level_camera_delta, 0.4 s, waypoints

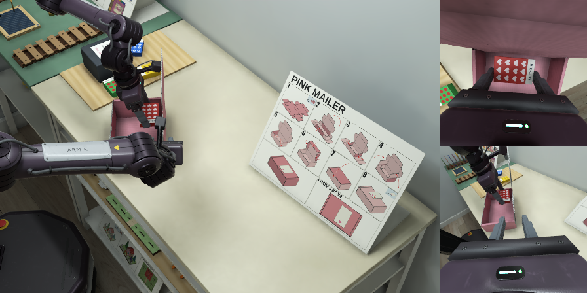R -153 1082 1044, -4 50 87, 100 3 3, 36. L -219 1183 1259, 27 96 3, 8 1 -100, 83. Base. Camera 2090, 0 73 69, 100 0 0

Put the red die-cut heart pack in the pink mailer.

R500500500 L514514434500500500486 B500500500
